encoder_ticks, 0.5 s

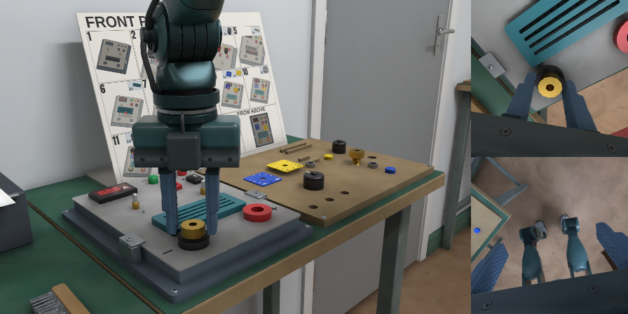R joints 113 26 -91 99 -68 95 -105, 412 -63 270, 0 0 -100, 0 -100 0, 110. L joints 41 129 -88 117 104 -44 152, 131 564 45, 0 0 -100, -18 -98 0, 34. Torso joints 366. Base. Camera -338 581 269, 94 -14 -30, -15 -99 -1
3337,2340,1012,3179,1277,3133,849,110,2511,3514,1050,3379,3231,1546,3780,34,366,0,0,2048

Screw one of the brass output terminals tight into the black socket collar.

3337,2340,1012,3179,1277,3133,849,110,2511,3513,1050,3378,3231,1546,3780,0,366,0,0,2048
